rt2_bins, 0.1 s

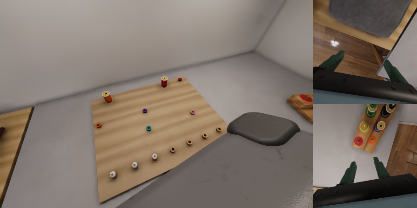R 153 -748 201, 0 -1 -100, -98 -19 1, 48. L 352 507 181, 0 0 -100, 0 -100 0, 110. Base. Head -30 50. Camera 206 -38 422, 56 -32 -77, -50 -87 0

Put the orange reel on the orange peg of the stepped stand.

0 141 148 126 128 128 132 143 128 128 128 128 128 128 0 128 128 128 128 128
